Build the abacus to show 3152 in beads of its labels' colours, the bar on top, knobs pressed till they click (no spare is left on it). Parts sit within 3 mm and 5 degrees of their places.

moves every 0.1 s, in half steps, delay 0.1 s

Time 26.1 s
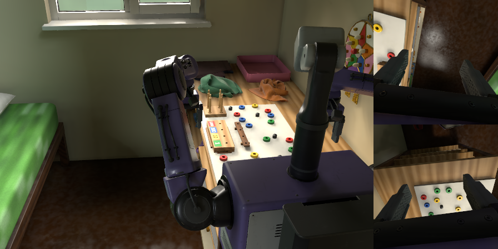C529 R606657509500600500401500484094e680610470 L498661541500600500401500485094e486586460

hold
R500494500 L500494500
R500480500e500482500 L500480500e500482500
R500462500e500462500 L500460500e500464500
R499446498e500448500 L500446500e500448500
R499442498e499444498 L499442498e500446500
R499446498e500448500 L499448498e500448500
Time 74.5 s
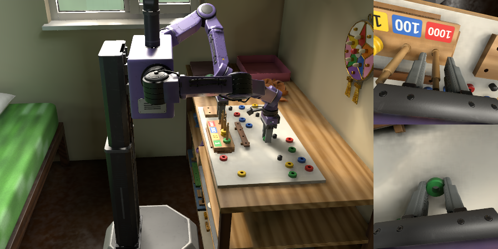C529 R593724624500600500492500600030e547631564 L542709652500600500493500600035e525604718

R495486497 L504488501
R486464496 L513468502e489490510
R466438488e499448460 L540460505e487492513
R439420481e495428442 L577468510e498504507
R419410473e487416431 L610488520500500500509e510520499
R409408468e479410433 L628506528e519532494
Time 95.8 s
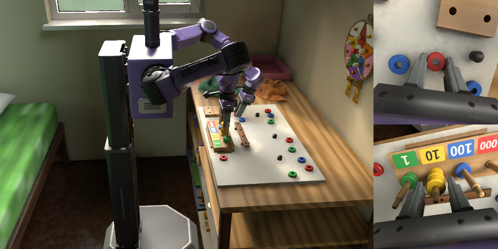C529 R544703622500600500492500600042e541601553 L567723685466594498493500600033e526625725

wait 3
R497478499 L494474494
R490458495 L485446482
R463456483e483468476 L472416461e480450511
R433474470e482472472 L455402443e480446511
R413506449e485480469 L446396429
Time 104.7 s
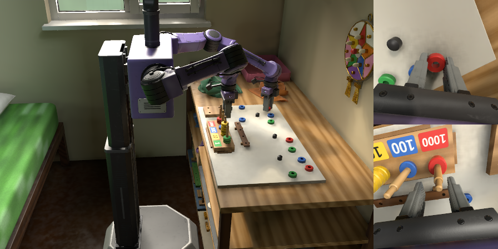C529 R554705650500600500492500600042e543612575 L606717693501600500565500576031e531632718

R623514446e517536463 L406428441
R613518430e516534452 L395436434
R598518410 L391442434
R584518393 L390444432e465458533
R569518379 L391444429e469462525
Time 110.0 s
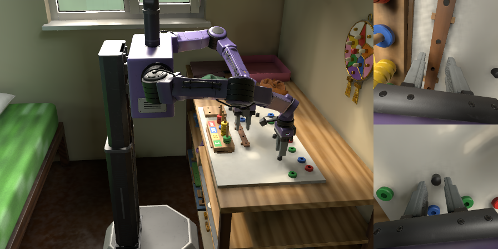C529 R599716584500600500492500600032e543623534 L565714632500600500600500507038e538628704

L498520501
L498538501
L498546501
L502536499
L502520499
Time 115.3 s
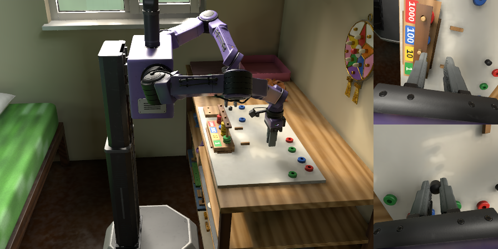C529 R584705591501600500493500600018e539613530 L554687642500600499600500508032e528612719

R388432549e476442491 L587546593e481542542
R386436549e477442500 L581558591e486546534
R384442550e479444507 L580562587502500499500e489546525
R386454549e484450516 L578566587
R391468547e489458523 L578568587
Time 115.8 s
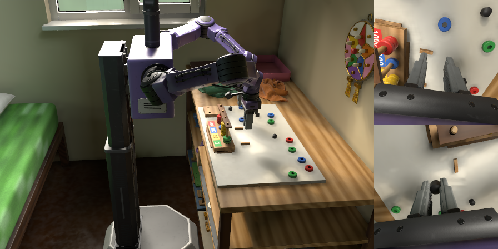C529 R560691602501600500493500600018e534600530 L572699661500600500600500508032e524622727

R412482538e495470523 L580568587
R434492529 L579566583
R463496517 L573560577
R484500508 L562554565
L546540548
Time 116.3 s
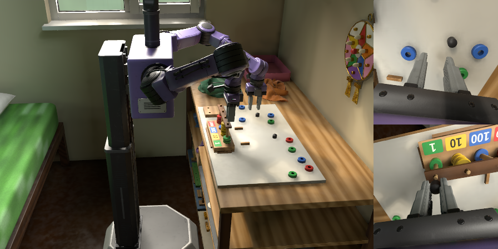C529 R547689608500600500493500600018e534596534 L589712679500600500600500508032e525630727

L531526530
L515512514
hold
L503500501
hold
hold
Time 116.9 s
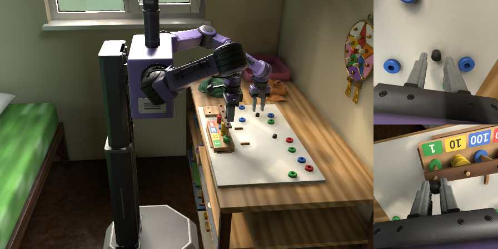C529 R547689608500600500493500600018e534596534 L593716683500600500600500508032e526632726

R494502500 L502520499
R489506499 L504538499e504522492
R489510499 L502546499e507526489
R494512500 L501536497e504522492
R498514501 L499520498
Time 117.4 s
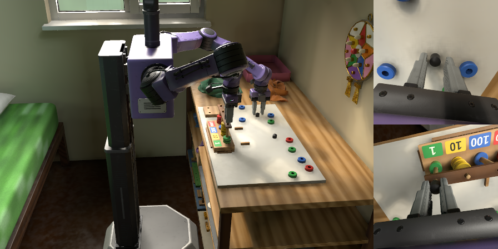C529 R545690608500600500493500600018e534596534 L593722683500600500600500508032e527635724

R498514501
R500514500 L500502500
R500514500 L500500500500500500468
R500516500
R500516500
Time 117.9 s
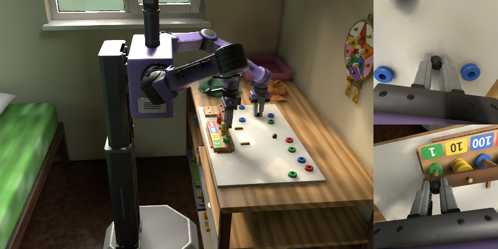C529 R545693608500600500493500600018e535597535 L593723683500600500600500508019e527636724

R500516500
R499520498
hold
hold
hold
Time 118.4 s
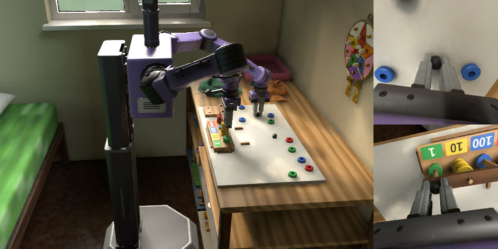C529 R545694608501600500493500600018e535597536 L593723683500600500600500508019e527636724

hold
R499518498
L504502501
hold
hold
L504500499
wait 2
R499508498e503510497
R499500498501500502513
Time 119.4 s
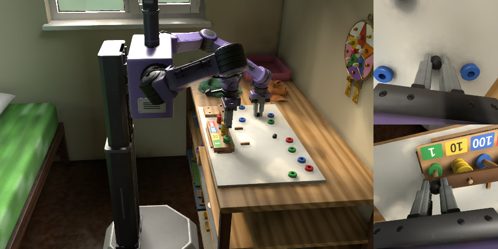C529 R545694608501600500493500600018e535597536 L593723683500600500600500508019e527636724

hold
hold
R500498500
R500494500 L498496501
R505476503 L494474496
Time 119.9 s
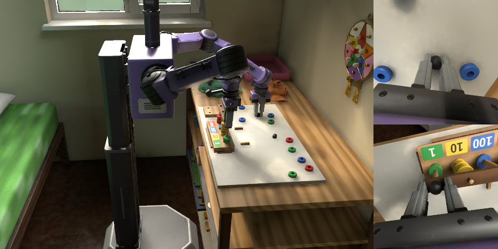C529 R545694608500600500493500600031e535598535 L594723683500600500600500508019e527636724

R516460505 L485448486
R548454517e499492509 L462426464
R582464531e513508525 L438420443
R606494540e530528545 L422424427
R617522545e539544559 L415432419
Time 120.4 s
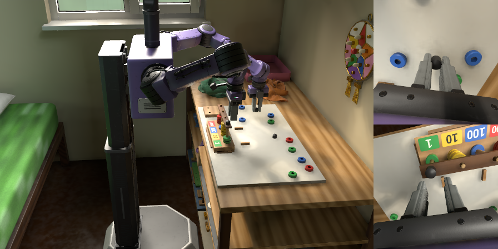C529 R554686611500600500493500600031e536598538 L586711676501600500600499508019e524628728

R616550543e543558564 L410436415
R613564542499498498500e540566567 L407438413
R608574539e536576570 L407438411
R606576538e531582572 L407442411
R604578539e524588576 L404450410
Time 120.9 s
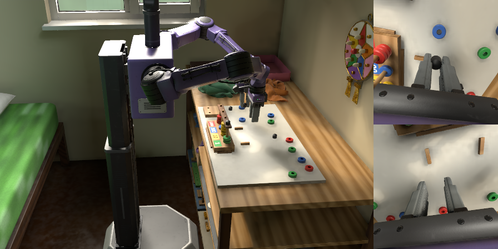C529 R579698620499600500492500600031e545612553 L567697658501600500600499508019e524618726

R604578539e516594585 L403460408
R596572535 L407470411
R584562530 L416480421e524476454
R561546524 L434490438
R541532516 L454496457
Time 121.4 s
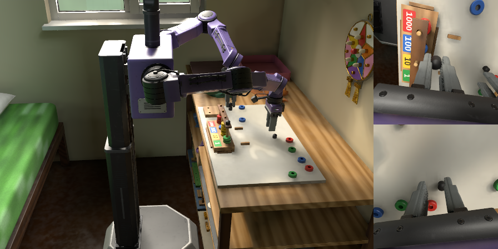C529 R600713628499600500492500600031e546632572 L548689640500600501600500508019e529611717

R520516510 L475498477
hold
L497500497
R502500499
hold
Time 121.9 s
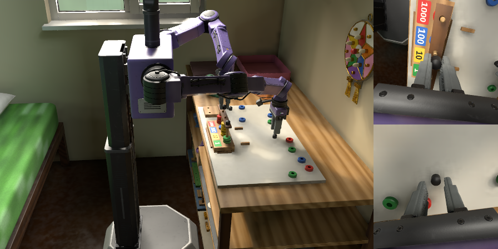C529 R603716630500600500492500600031e545635575 L543689636500600500600500508019e530611715

hold
hold
hold
L498500501
hold
L498498501
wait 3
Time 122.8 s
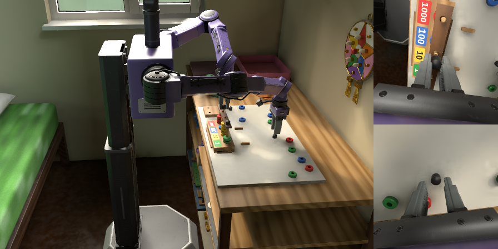C529 R603716630500600500492500600031e545635575 L543689636500600500600500508019e530610715

R500520500 L497504505
R498538501 L497508510
R498546501 L495512510
R498538501 L498512507
R500522500 L499514503
L500514500
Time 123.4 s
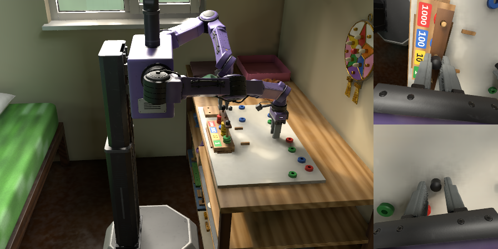C529 R603723630500600500492500600031e544639578 L542691637500600500600500508019e529611716

L499514498
R500500500500500500468 L500514500
L500516500
L500516500
L498518501
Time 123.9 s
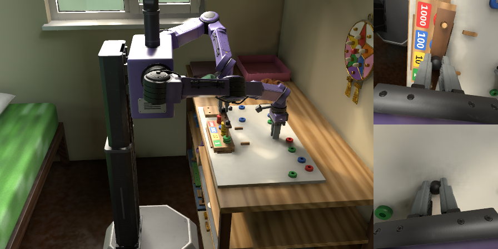C529 R603723630500600500492500600018e544640578 L542693637500600500600500508019e530612716

L498520501e504518501
hold
L501520502
hold
hold
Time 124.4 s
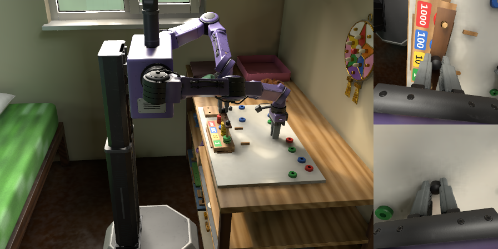C529 R603723630500600500492500600018e544640578 L542694637501600500600499508019e530614716

hold
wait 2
R504500501
hold
R504502501
hold
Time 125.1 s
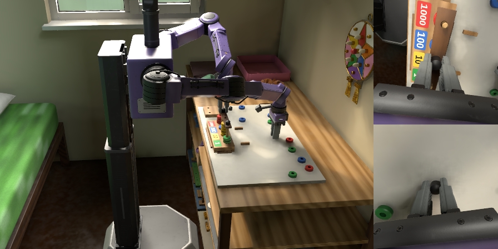C529 R603723630500600500492500600018e544640578 L542694637501600500600499508019e530614716

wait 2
L501510502
L501502502501500502513
hold
L500500500
hold
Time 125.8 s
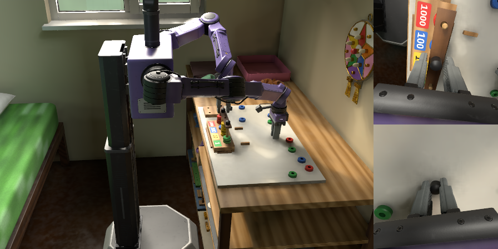C529 R604723630500600500492500600018e544640578 L542694637500600500600500508032e530614716

R500496500 L498494501
R496476499 L500478506
R487452498 L504458518
R463430496e519428437 L515452552e462486551
R432420492e515410421 L524464589e442502579
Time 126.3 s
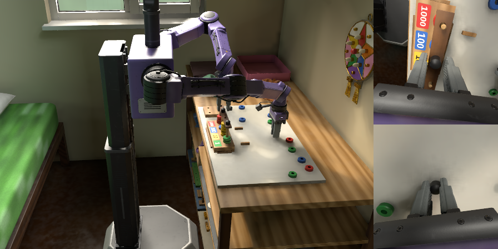C529 R603719630500600500492500600018e545633574 L543690639500600500600500508032e527611719

R408420489e507404415 L531492616e431524595
R395426489e498406425 L532520626e427536590
R391432489e489414436 L532546626e432546578
R390436487e483420444 L531562623e432550567
R387438485e479424452 L532572618e435550558
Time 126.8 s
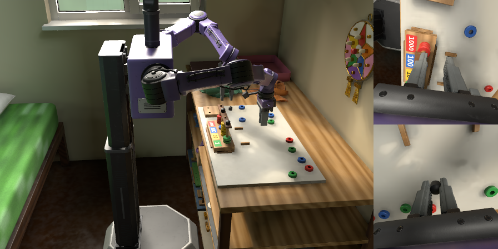C529 R583702627501600500492500600018e545613558 L550691663500600499600500508032e512618738

R385442486e475428458 L531574616e440548548
R384448487e473434463 L529576617502502499500
R384458487e473442469 L529576617
R392470486e475452477 L528572609
R405482488e480462484 L525564597
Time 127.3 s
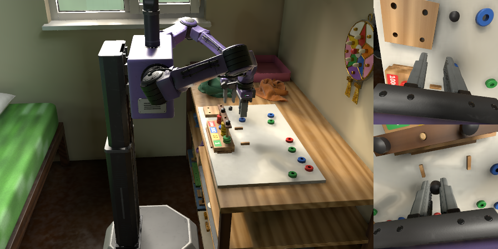C529 R558691624501600500492500600018e539599550 L556707689500600500600500507032e500628747

R430490492e487476487 L519550576
R454496495e492486494 L514534554
R476500498 L508518529
L505508513
hold
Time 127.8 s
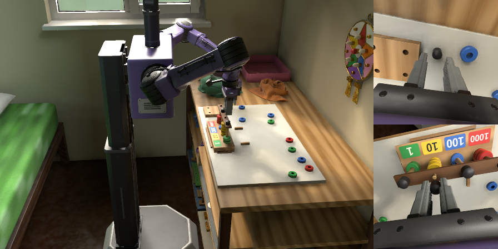C529 R546689623500600500492500600018e537596548 L560716702500600500600500507032e497630748

hold
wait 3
R497498499
hold
hold
R498500501
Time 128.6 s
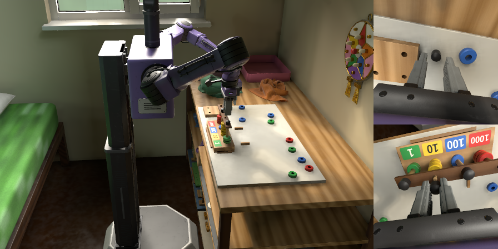C529 R545689623500600500492500600018e537595548 L560716702500600500600500507032e497630748

hold
hold
R494502500 L502520499
R487506500 L504538499
R489510499 L502546499
R494512500 L502536499
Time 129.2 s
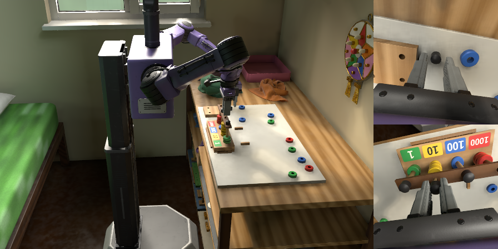C529 R544690623500600500492500600018e537595549 L560721702500600500600500507032e499631747

R497514499
R497514499
R499514498
R500514500 L500500500500500500468
R500516500
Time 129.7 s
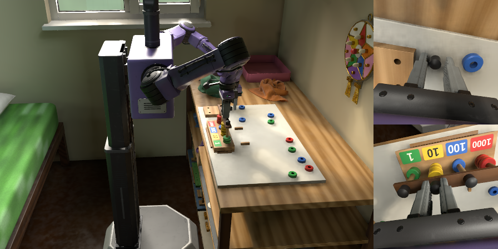C529 R543693623500600500492500600018e538596550 L560723702500600500600500507030e499632747

R500516500
R500516500
R499520498
hold
R501520497
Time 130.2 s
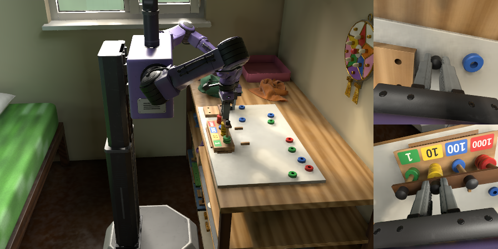C529 R543694623501600500492500600018e538597550 L560723702500600500600500507019e500632747

Re508514499
hold
hold
hold
hold
hold
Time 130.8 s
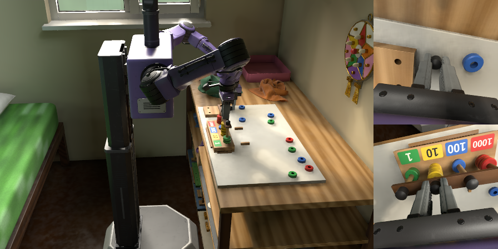C529 R544694623501600500492500600018e539597550 L560723702500600500600500507019e500632747

hold
L504502501
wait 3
R499510498
R499502498500500500513
R499500498
hold
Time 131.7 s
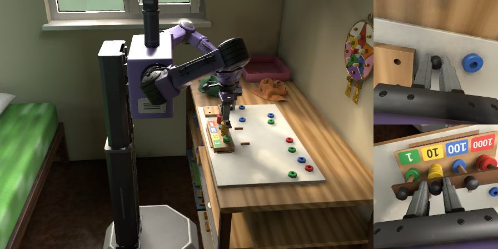C529 R543694623501600500492500600031e538597550 L560723702500600500600500507019e500632747

hold
R500496500 L499496498
R503476497 L497476491
R507454489500498500500 L492450475
R518440460500494500500e479482444 L483426449
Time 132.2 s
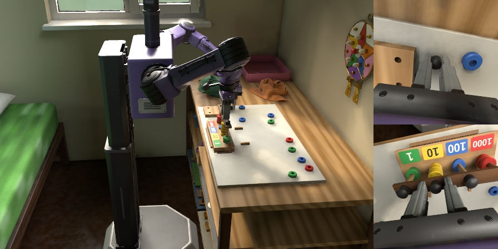C529 R544690622500600500492500600031e537595549 L560720701500600500600500507019e499631747

R531442428500490500500e473492414 L472414423
R544458400501488502500e470506394 L465410404
R552476387501488502540e467516391 L465410398
R557492381500486500540e464526394 L463412396
R557498381498486501540e462532401 L463416396
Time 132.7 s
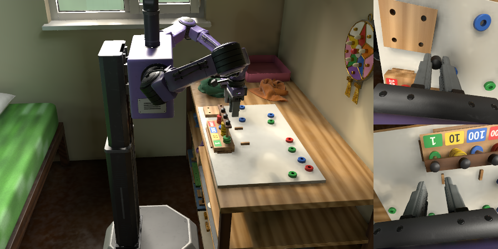C529 R553682603500600501483499599064e531596527 L553701682501600500600499507019e503624745

R555500382497484499530e458536409 L459424391
R554500380498486501500e456538416 L457436386
R554502380500486500500e455538422 L459458387e563464443
R556504380498486501500e453536431 L462480395
R557506381497486499500e457538441 L470496417
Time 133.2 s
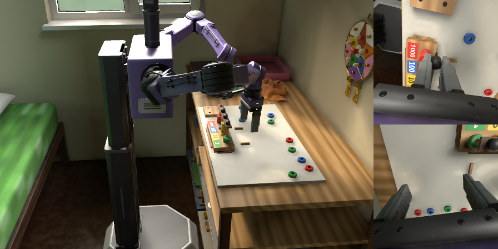C529 R565682577500600501472499596094e521604509 L545688658500600501600500507019e516615734

R554508385497486499500 L479504444
R549514395497488499500 L490504470
R542518412498490501500
R531518435498494501500 L499502498498500501500
R519514458500496500500
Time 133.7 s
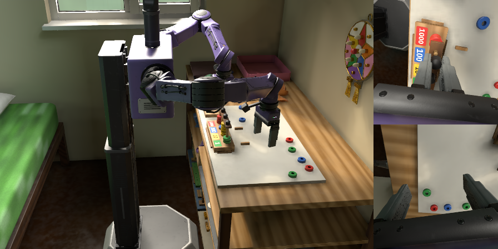C529 R575685556500600501464499593094e515611501 L542689650500600500600500507019e521613729

R510508480
hold
hold
R500500500
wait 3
L497498499
hold
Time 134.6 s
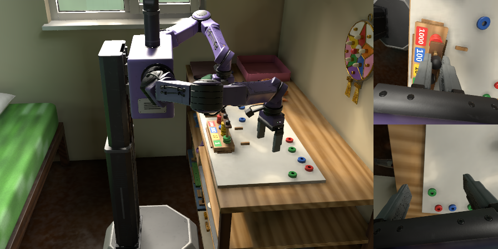C529 R576686553500600501463499593094e514612500 L542689651500600500600501507019e520613729

hold
hold
L498504507
L498508511
L498512511
L498512507
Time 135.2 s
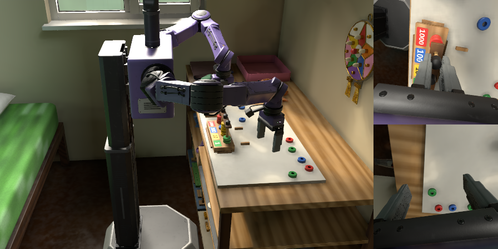C529 R576686553500600501463499593094e514612500 L541690652500600500600500507019e520614730

L499512503
L500514500
L500514500
L500516500
L500516500
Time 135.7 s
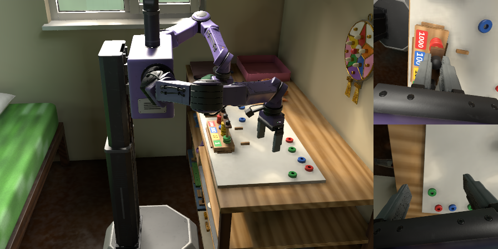C529 R576686553500600501463499593094e514612500 L541693652499600500600501507019e520615730

L500516500
L500518500
L500522500
L501522502
hold
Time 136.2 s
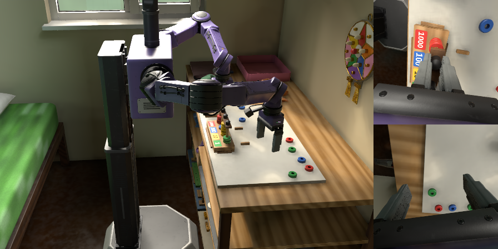C529 R576685553500600501463499593094e514612500 L541694652500600500600500507019e520615730

hold
hold
L499510503
L499502503501500502513
L499500503
hold
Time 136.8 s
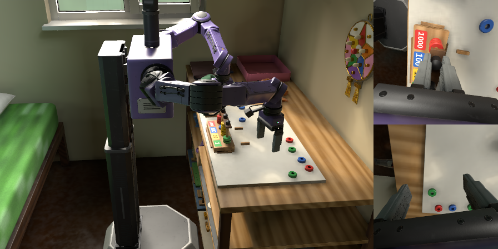C529 R576686553500600501463499593094e514612500 L541694652500600500600500507032e520615730

hold
L498494501
L500476500e494494506
L503452503500500500540e488486508
L509428514500500500540
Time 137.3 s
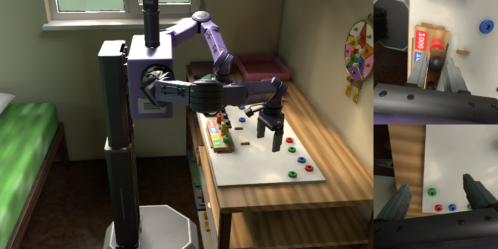C529 R576686553500600501463499593094e514612500 L541692652500600500600501507034e519614731

L517418532500500500540
L530424557500500500522
L542434579
L549448595
L552456598e445514542
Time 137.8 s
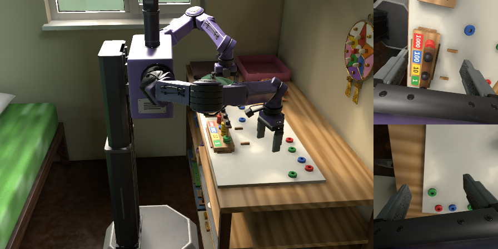C529 R576686553500600501463499593094e514612500 L547676662500600499600500507094e509610738

L547464590502500499500e456514532
L540470575e466514524
L529478554
L519484536
L510492518
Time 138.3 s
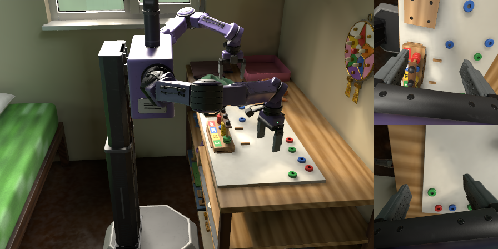C529 R576686553500600501463499593094e514612500 L556669679500600500600500507094e501613744

hold
hold
hold
hold
hold
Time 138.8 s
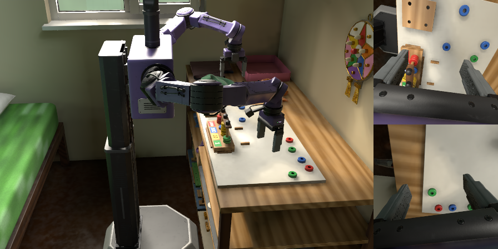C529 R576686553500600501463499593094e514612500 L557668681500600500600500507094e501613744

hold
hold
hold
hold
hold
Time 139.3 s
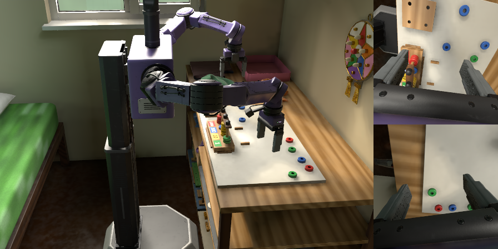C529 R576686553500600501463499593094e514612500 L557668681500600500600500507094e501613744

done
